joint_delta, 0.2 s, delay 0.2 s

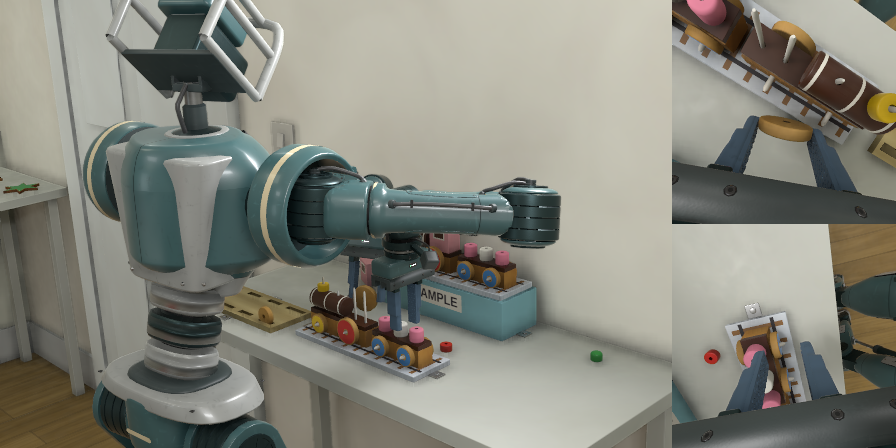R joints 84 58 -99 137 -102 83 -4, 296 -191 112, -1 0 -100, -99 10 1, 35. L joints 77 14 -91 82 93 -87 -101, 423 7 77, -26 -6 -96, -22 98 0, 52. Torso joints 428. Base. Camera -914 -1175 762, 70 66 -29, 67 -74 -6

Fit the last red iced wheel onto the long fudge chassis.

R499500499500499499500500 L492403470418488486341497 B500500500
